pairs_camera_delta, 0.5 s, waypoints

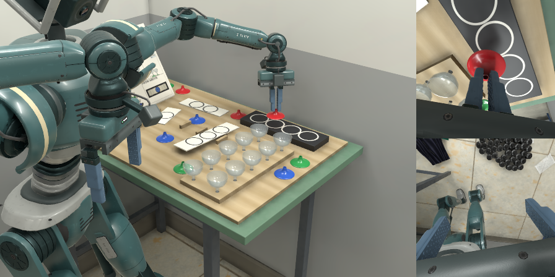R -150 61 838, 2 88 48, -36 45 -82, 110. L 222 -103 1654, 4 96 27, 99 -6 9, 9. Base. Camera 807, -1 -88 -48

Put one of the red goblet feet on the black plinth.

R: position x=+0 y=+0 z=+0 | L: position x=+50 y=+18 z=-6 rotation rx=+0.2 ry=-5.1 rz=-2.8 grip=-2 | base forward=+0 left=+0 turn_left=+0.0
